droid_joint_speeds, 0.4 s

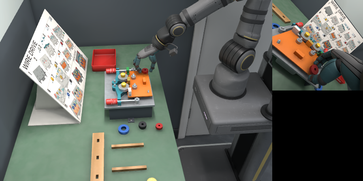R joints -25 -18 -34 140 -23 20 14, 399 -45 927, -1 -1 -100, 100 -9 0, 30, tips 13 18 105, 20 60 105, 5 61 106. Torso joints 484. Base. Camera 507 832 1583, -6 -75 -66, -100 8 0

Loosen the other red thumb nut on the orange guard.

[0.43, 0.42, 0.98, -0.36, -0.65, 1.16, 2.59, 0.62, 0.000, 0.000, 0.000, 0.000, 0.000, 0.000, 0.000, 0.000, 0.000, 0.000, 0.000, 0.000, 0.000]
